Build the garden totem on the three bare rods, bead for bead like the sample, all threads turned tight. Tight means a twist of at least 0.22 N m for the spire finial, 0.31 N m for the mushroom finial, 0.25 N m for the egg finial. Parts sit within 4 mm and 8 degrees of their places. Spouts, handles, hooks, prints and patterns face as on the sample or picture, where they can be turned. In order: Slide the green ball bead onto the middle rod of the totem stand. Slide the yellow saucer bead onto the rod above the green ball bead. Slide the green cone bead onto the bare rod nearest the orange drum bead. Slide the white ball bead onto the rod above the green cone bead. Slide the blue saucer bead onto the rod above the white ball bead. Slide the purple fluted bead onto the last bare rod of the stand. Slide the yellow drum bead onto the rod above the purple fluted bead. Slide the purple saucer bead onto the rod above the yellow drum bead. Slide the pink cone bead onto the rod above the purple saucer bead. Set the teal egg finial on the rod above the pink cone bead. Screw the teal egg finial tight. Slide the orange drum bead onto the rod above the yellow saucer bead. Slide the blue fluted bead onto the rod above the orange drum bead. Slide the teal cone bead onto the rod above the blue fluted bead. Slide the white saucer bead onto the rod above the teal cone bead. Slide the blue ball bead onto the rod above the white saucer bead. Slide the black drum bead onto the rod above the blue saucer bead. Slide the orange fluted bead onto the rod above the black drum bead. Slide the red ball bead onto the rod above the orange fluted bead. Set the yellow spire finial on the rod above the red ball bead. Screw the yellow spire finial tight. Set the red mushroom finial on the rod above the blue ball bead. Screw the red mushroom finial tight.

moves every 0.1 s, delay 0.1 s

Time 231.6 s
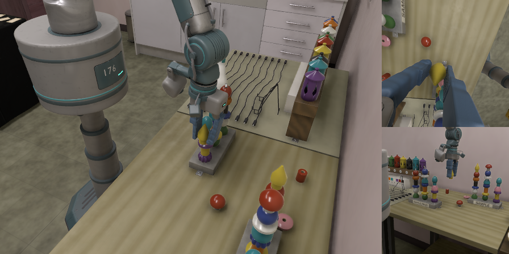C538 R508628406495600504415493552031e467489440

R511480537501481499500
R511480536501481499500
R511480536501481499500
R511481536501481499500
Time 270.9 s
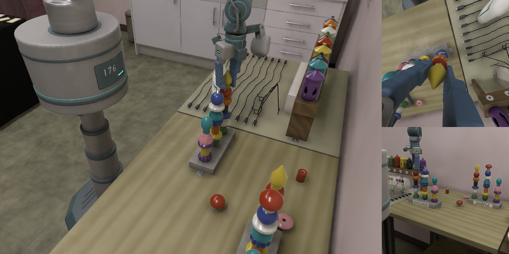C538 R536625466500600500587500549029e483483479

R501498499500528499500
R501499496500541500500
R501499493501551500500
R499499492501555499500
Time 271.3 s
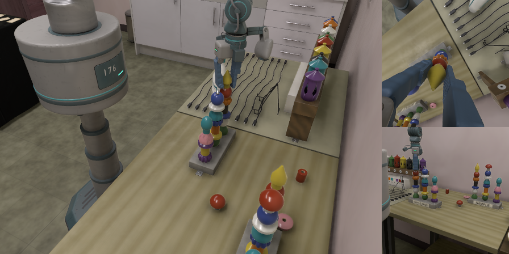C538 R537625465499600499599501517030e483483478

R498499492500556499500
R497499493499557500500
R496498494499557500500
R495498495500556500500
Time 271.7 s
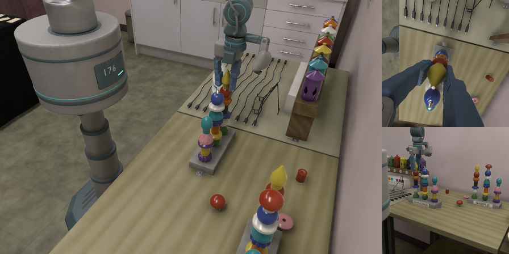C538 R536626462500600500581501442030e483484476

R495498496500555499500
R495498497499547499500
R497498498500537500500
R499497498500522500500
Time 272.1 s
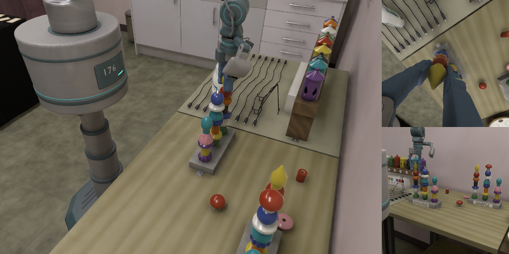C538 R533626460500600500520500402029e482483475

hold
R502497497499504499500
hold
hold
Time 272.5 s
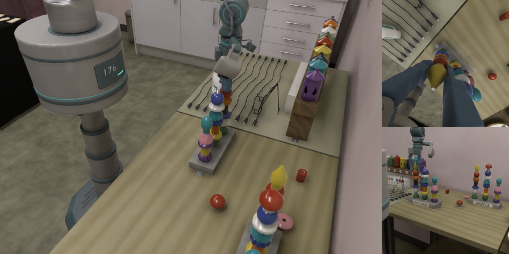C538 R532626461499600500502500400029e482483475

R502497497500502499512
hold
hold
hold
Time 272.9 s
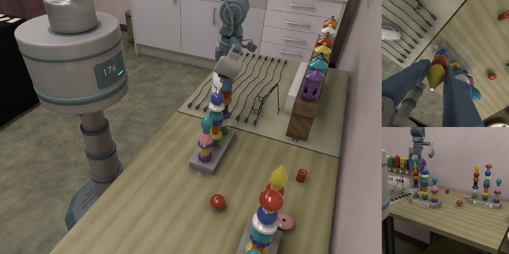C538 R533626460499600500501500400041e482482475

hold
hold
hold
hold
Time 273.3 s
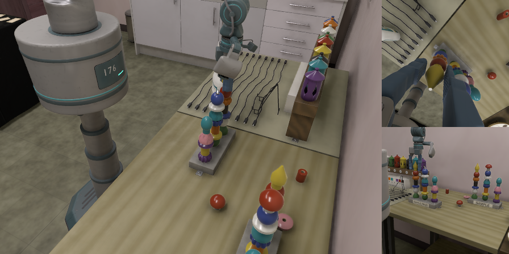C538 R533625460500600500500500400041e481482475

R501499499500488499500
R503499499500474499500
R505499501500460500500
R506499503500451500500
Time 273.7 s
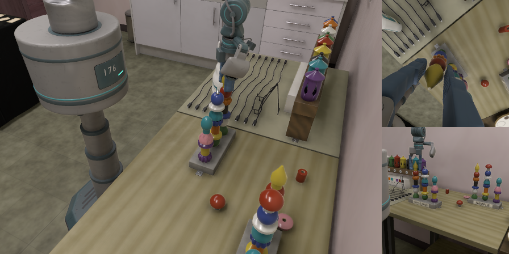C538 R534626460500600500526500403041e482483475

R506499505500447500500
R505498507500446500500
R504498508500446499500
R502498509500446499500
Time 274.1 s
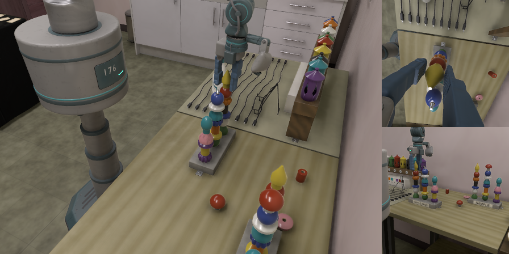C538 R537626462499600500587501451041e483484476

R500499509500446500500
R498499509500446500500
R496499509500446500500
R494498508500446500500
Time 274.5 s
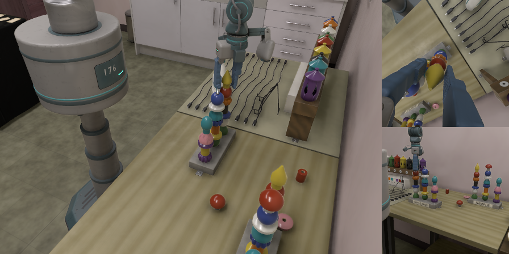C538 R538626466500600500595500530041e484484478

R492498507501446500500
R491498505501446500500
R490499504500446500500
R490499502500446500500
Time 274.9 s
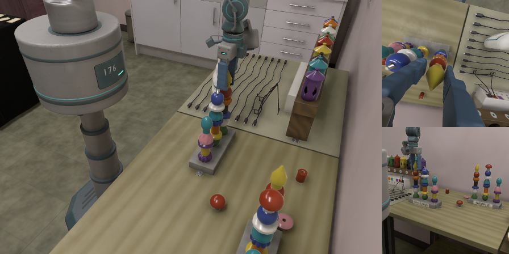C538 R535625469500600500544500590041e483482480

R490499500500446500500
R489499498500446500500
R490498497500446500500
R490498495500446501500
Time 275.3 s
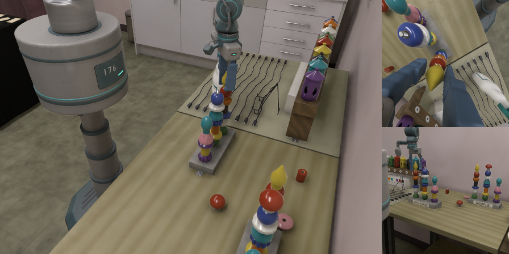C538 R531626469500600500465500594041e481480480

R492499493500446500500
R493499492500446500500
R495499492500446500500
R497499491500446500500
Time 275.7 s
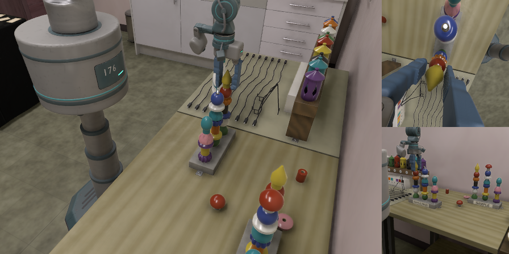C538 R528625466500600500408500539041e480479478

R499499490500446500500
R500498491499446500500
R502499492499446500500
R504499493500448500500
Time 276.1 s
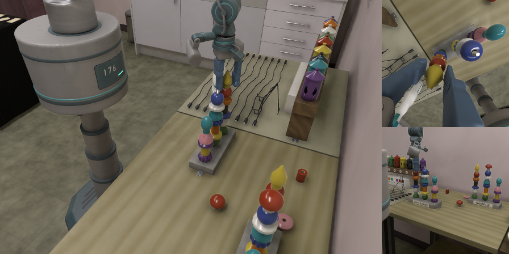C538 R528625462500600500408500460041e480480476

R504499494500455500500
R503499496500465500460
R502498499499481500500
R501498501499494500500
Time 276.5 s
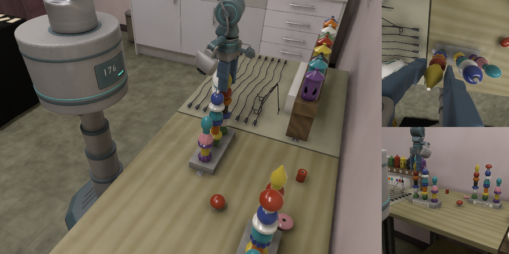C538 R530626460500600500447500415038e480481474

hold
hold
hold
hold
R496498499501513499500
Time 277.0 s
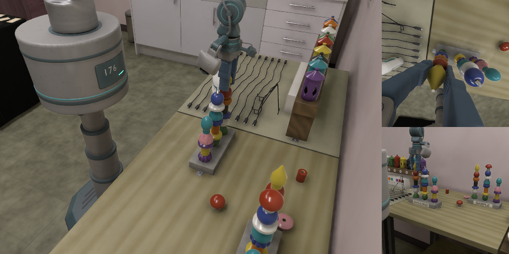C538 R531626461499600499449499414029e481481475

R494498501501527499500
R493498503500542500500
R494499504500551500500
R495499505500557500500
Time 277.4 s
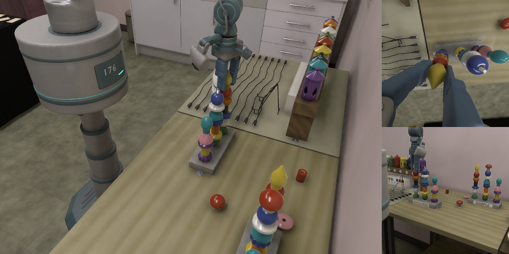C538 R529626463500600500419500441030e480481476

R496499506500558500500
R497498507500558500500
R498498507500558500500
R499498507500558500500
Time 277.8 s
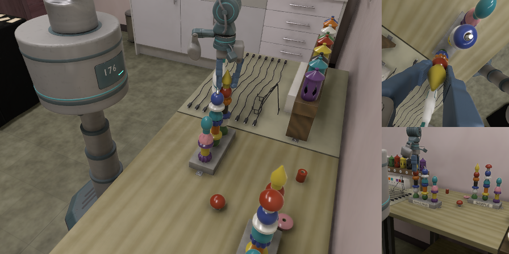C538 R529626466500600500402500518030e480480478

R501498506501559500500
R501498505501558500500
R503498505500558500500
R505498505500558500500
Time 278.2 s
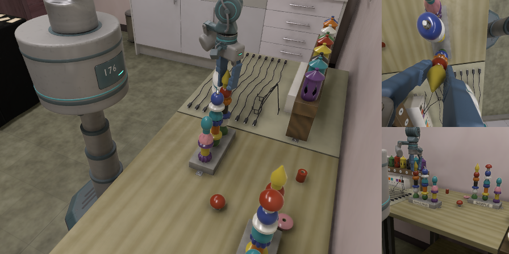C538 R531626468500600500445500584030e481480479

R505498503500558500500
R505498501500558500500
R505498500500558500500
R505498499500558500500
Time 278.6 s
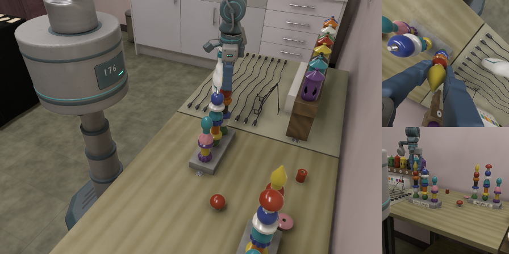C538 R534626469500600500522500597030e482482480

R505498497500557499500
R503498497500549500500
R503498497501541500500
R502498498500535500500
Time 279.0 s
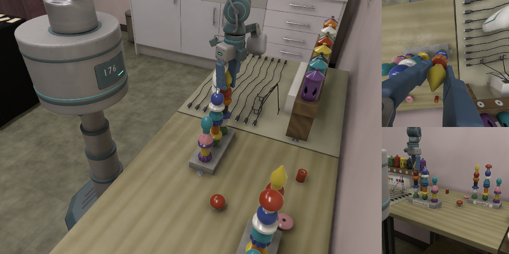C538 R536626467499600500581501559029e483483479

R502498498500532499500
R501498498500531499500
R501498498500531499500
R501498497500530500500
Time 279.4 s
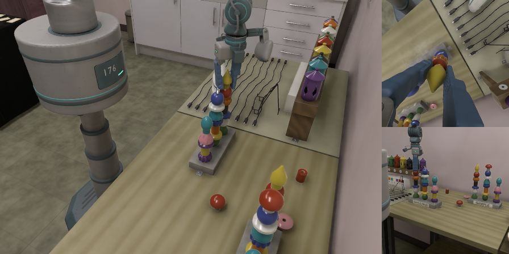C538 R537626465500600499598500520029e484484479

R500498498501530500500
R500498498501531499500
R500497497500529499500
R500497499500520499500
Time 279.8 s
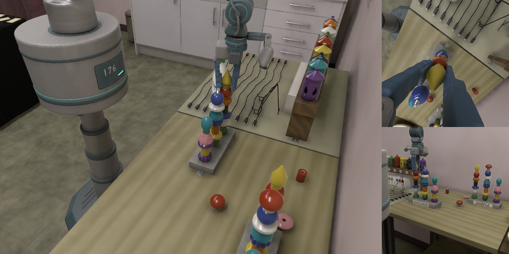C538 R537626464499600500598501481029e484484477

hold
hold
hold
R500498499500515500500
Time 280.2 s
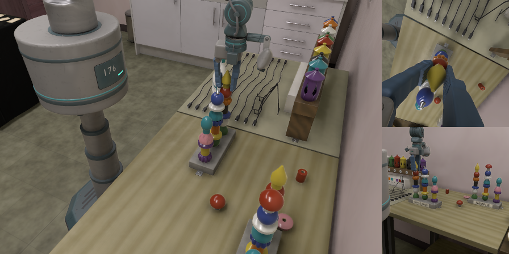C538 R537626463500600500595500470028e483484477

R498498497500529500500
R496499495499542500500
R494499494500552501500
R492499495500557500500
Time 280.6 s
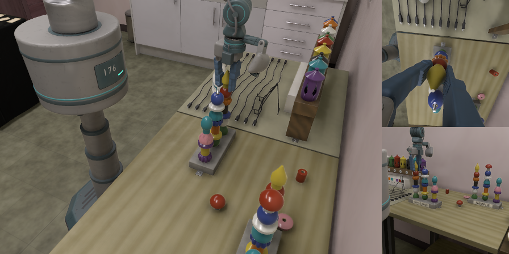C538 R536626462500600500573500432029e483484476

R492499496500557500500
R493499498501549501500
R494499499501538501500
R497499499501523501500
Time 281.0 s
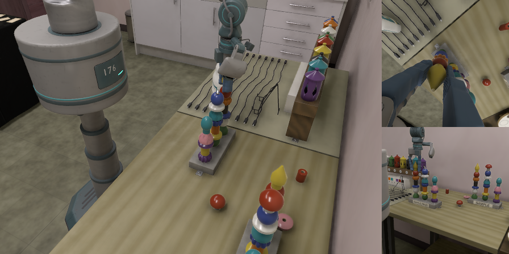C538 R533627460501600499510499400029e482483475

hold
hold
hold
R499499498502502500512
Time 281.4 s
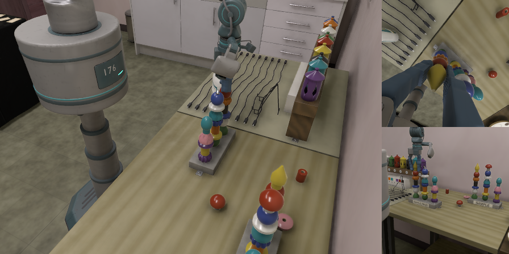C538 R532627461500600498497498400028e482482475

hold
hold
hold
hold
hold
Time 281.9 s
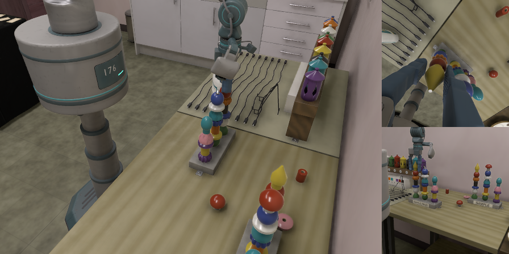C538 R532627460500600500496500400041e482483475

hold
hold
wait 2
R501499500500488500500
R504499499500474500500
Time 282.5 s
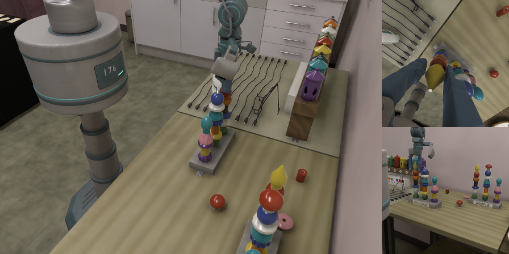C538 R532627460500600500496500400041e482482475

R506499500500460500500
R506498503500451500500
R506498505500447500500
R505498507500446500500
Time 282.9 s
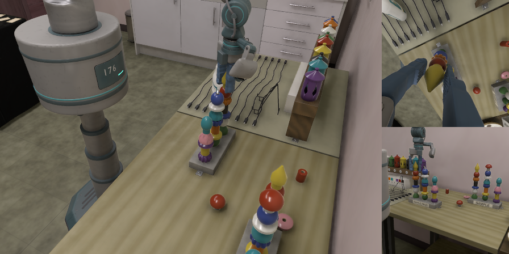C538 R535627460500600500549500413041e483484475

R504499508500446499500
R502499509500447499500
R500499509500447500500
R498498509500446500500
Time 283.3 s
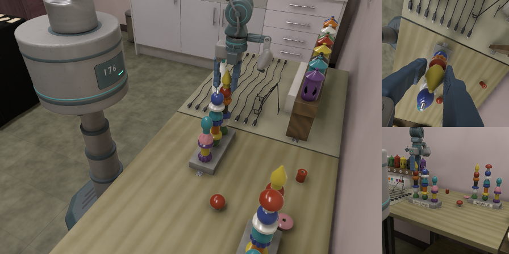C538 R537627464500600500597500474041e484484477

R497499508500446500500
R495499508500446500500
R493498507501446500500
R492498506501447500500
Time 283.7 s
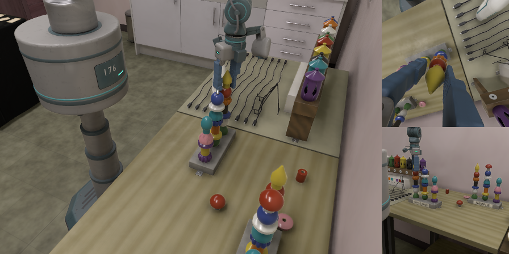C538 R536627467500600499585501553041e484484479

R491499504500447500500
R490499503500446500500
R489498501500446500500
R489499499500447500500
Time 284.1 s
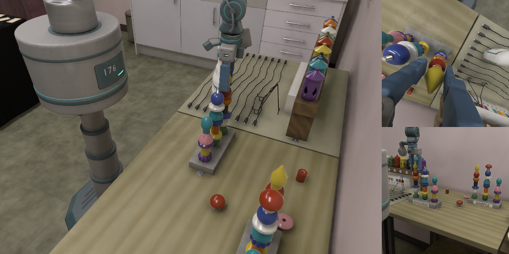C538 R533627470500600500521500598041e483482480

R490499497500447500500
R490499495500446500500
R492498494500446500500
R493498493500446501500
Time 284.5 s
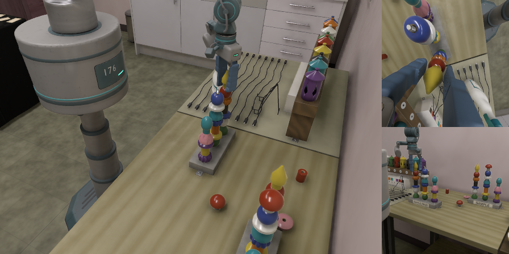C538 R529627469501600500444501583041e481480480

R494499492500446501500
R496499491500446500500
R497499490500447500500
R499499491500448500500
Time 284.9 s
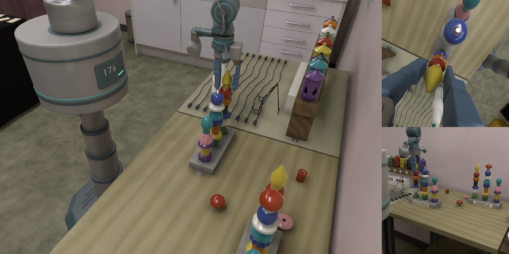C538 R527627465500600500401500516041e480480477

R501499493500455500500
R502499494499465500460
R502498497499481500500
R501498500500494500500
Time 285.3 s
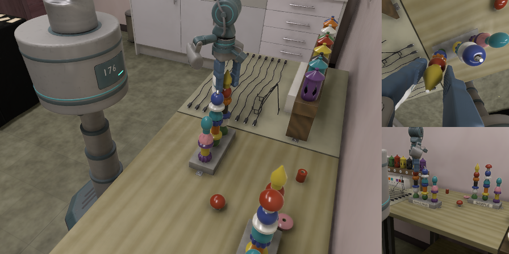C538 R528627462500600500412500452041e480481475

hold
hold
hold
hold
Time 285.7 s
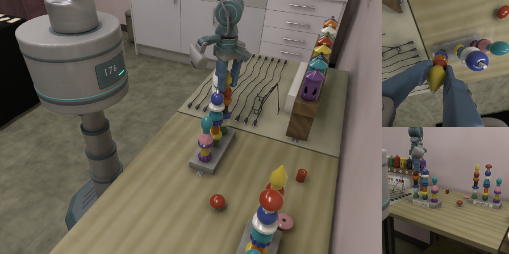C538 R529627462498600499415498447029e481481476

hold
R495499501501513498500
R495499503501527498500
R495499506501541498500
R496499507501551499500
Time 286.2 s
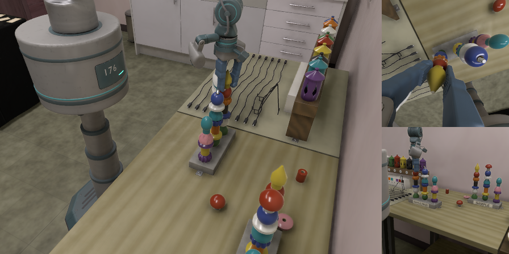C538 R529627463499600499408499462029e481481476

R497500508502557498500
R499500508502558498500
R500499508501558499500
R501499507500558499500
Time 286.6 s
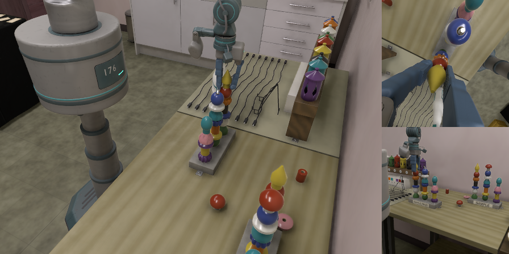C538 R529627466499600500406499535029e481481478

R503500506500558499500
R503499505500558500500
R504499503500558500500
R505499502500558500500
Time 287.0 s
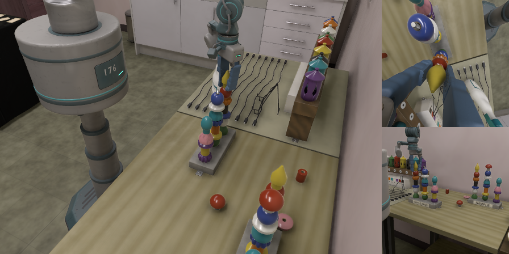C538 R531627469500600500461500592029e482481480

R506499501500558500500
R505499500500558500500
R505499498500558499500
R505499497500559499500
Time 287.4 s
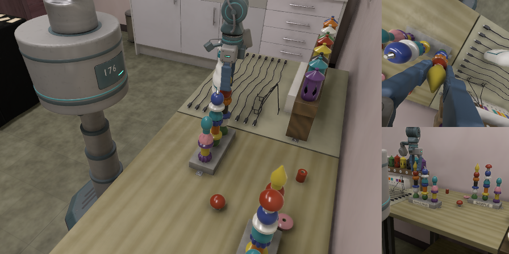C538 R535627468499600500539500592029e483483480

R503499496500558500500
R503499494500557500500
R502499494499549500500
R501499495500540500500
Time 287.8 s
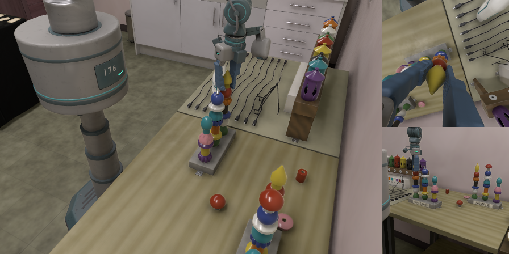C538 R537627466500600500593500536029e484484479

R499499496499535501500
R499499496499532502500
R498499497499530502500
R498499497500530502500
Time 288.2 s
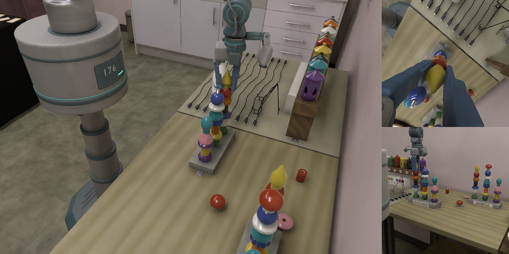C538 R537627464502600501599498487029e483484477

R498499497500531501500
R497499496500531503500
R496499496500530504500
R496499497500528504500
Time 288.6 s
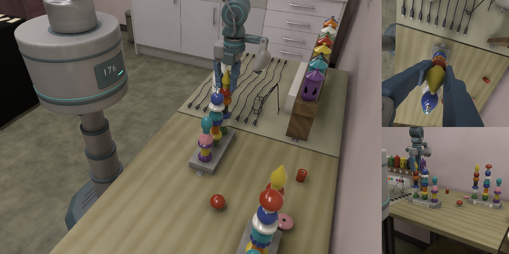C538 R537627463503600500586497449029e483484476

R497499498501518504500
hold
R499499500501503503500
hold
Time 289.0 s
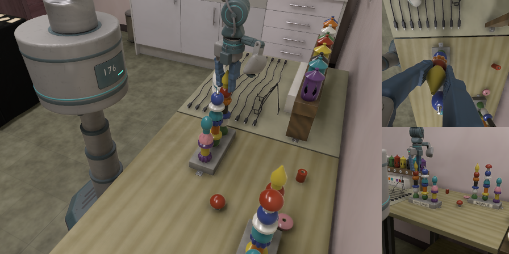C538 R536627462502600499571498430028e483484476

hold
R499499499501502502512
hold
hold
hold
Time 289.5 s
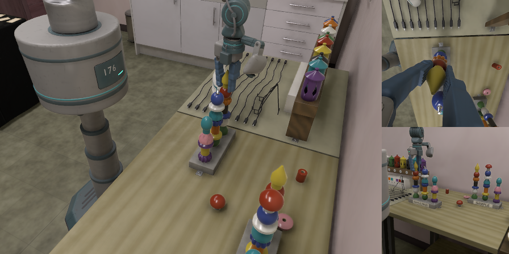C538 R536627462502600499570498429033e483484476

R498498501
hold
hold
hold
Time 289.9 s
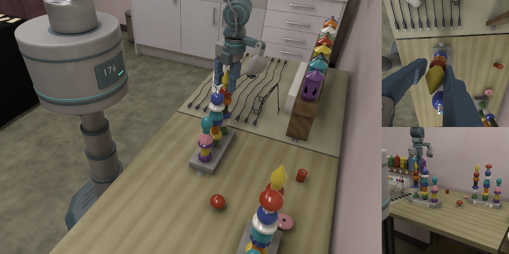C538 R536627462500600500570500428040e483484476

R501499501500487500500
R503499502500473500500
R503499505500461500500
R502499507500452500500
